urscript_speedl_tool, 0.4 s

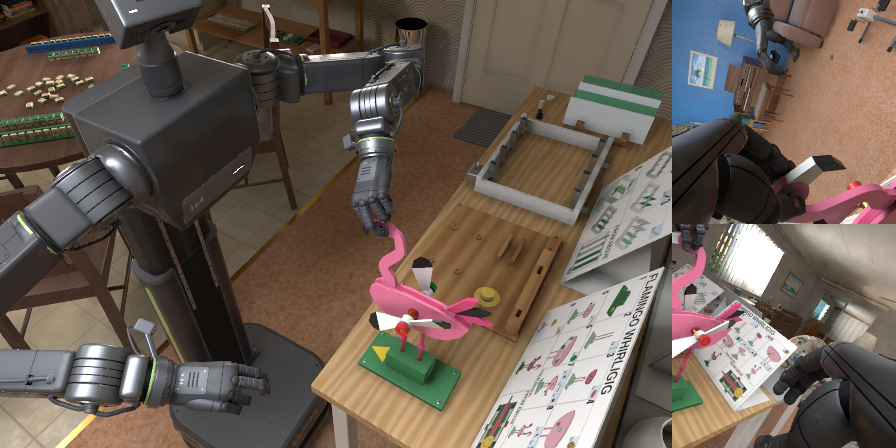R -157 672 352, 44 88 21, 90 -42 -12, 36, tips 13 15 105, 20 64 106, 5 64 105, -8 34 55, -18 32 50. L 54 594 594, 39 86 -33, 53 8 85, 6, tips 12 -28 105, 21 -46 106, 5 -47 106, -9 -36 47, -18 -35 43. Base. Camera 981, -3 70 71, 100 4 0

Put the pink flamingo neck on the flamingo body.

speedl(in_tool([0.000, 0.000, 0.000, 0.00, 0.00, 0.00]), a=5) # right
rq_move(139) # right
set_thumb([0.000, 0.000, 0.000]) # right
set_index([0.000, 0.000, 0.000]) # right
set_middle([0.000, 0.000, 0.000]) # right
set_ring([0.000, 0.000, 0.000]) # right
set_little([0.000, 0.000, 0.000]) # right
speedl(in_tool([0.000, 0.000, 0.000, 0.00, 0.00, 0.00]), a=5) # left
rq_move(222) # left
set_thumb([-0.001, 0.007, 0.001]) # left
set_index([0.000, -0.007, 0.001]) # left
set_middle([0.000, -0.007, 0.001]) # left
set_ring([0.000, 0.000, 0.000]) # left
set_little([0.000, 0.000, 0.000]) # left
set_base([0.000, 0.000, 0.000])
